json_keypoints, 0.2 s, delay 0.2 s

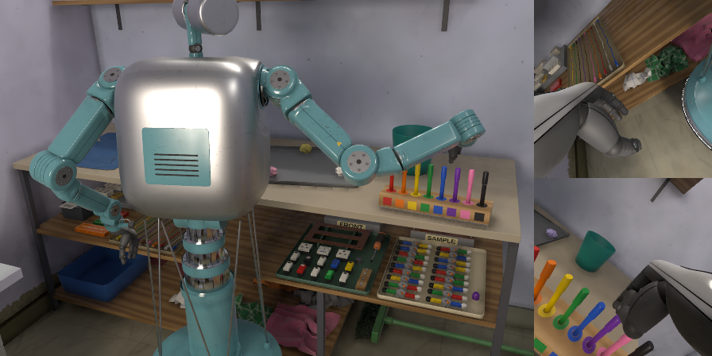R 172 -716 936, 34 2 -94, 92 -21 33, 0, tips 21 43 81, 18 44 123, 6 44 75. L 110 323 564, -26 0 -97, -97 0 26, 46, tips 15 -16 124, 21 -77 125, 4 -77 125. Base. Camera -1258 -467 1456, 91 19 -38, 19 -98 -4
{"right": {"points": [131.4, -718.4, 1049.0, 163.1, -714.1, 932.9, 181.5, -718.2, 939.5], "thumb": [21.2, 43.1, 80.6], "index": [17.9, 43.9, 123.1], "middle": [6.2, 43.6, 74.6]}, "left": {"points": [141.6, 323.4, 680.1, 78.4, 323.3, 572.8, 142.5, 323.1, 555.6], "thumb": [15.1, -16.0, 124.3], "index": [21.1, -77.4, 125.4], "middle": [4.3, -77.4, 125.0]}, "base": [0.0, 0.0, 0.000]}

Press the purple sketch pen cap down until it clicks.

{"right": {"points": [126.1, -738.2, 1038.3, 157.6, -734.0, 922.1, 176.0, -738.2, 928.7], "thumb": [21.4, 44.0, 80.0], "index": [17.1, 47.1, 124.3], "middle": [6.2, 43.6, 74.5]}, "left": {"points": [141.7, 323.2, 679.9, 78.5, 323.2, 572.6, 142.7, 322.9, 555.3], "thumb": [15.3, -16.2, 124.4], "index": [21.0, -77.6, 125.4], "middle": [4.3, -77.3, 125.1]}}
